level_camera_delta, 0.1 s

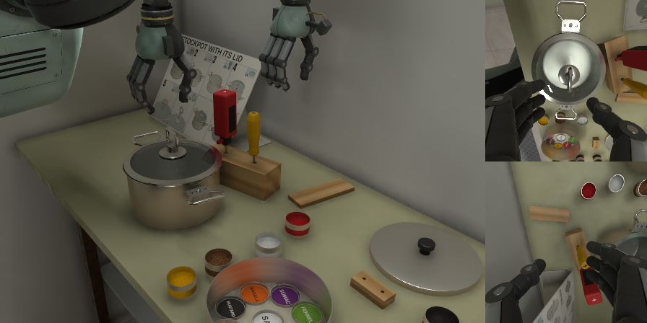R 103 300 936, 0 100 0, -77 0 -63, 58, tips 0 -39 145, 23 37 146, 0 37 146, -23 37 146. L -154 326 873, 1 100 1, 87 -1 49, 59, tips 0 39 145, 23 -38 147, 0 -38 147, -23 -38 147. Base. Camera 588, 0 47 88, 100 0 0

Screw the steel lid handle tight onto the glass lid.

R500500500t500500500i500500500m500500500r500500500 L487466480500500500501t500501500i500500500m500500500r500499500 B500500500
